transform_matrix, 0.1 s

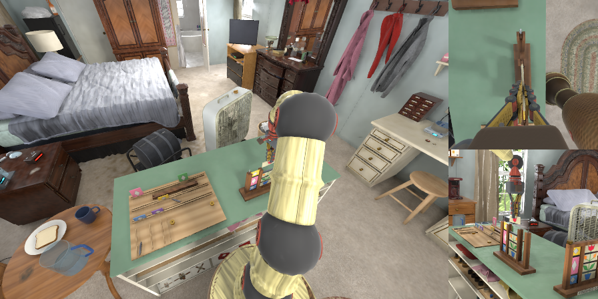R 377 -462 275, -3 -8 -100, -97 26 1, 3. Base. Camera 40 134 954, 56 -45 -69, -63 -78 0
matrix: -0.257 -0.966 -0.028 0.377 -0.963 0.259 -0.078 -0.462 0.082 0.007 -0.997 0.275; gripper: 0.003
base: 0.000 0.000 0.000

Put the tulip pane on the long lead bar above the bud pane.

matrix: -0.259 -0.966 -0.013 0.377 -0.963 0.259 -0.078 -0.463 0.079 -0.008 -0.997 0.271; gripper: 0.000
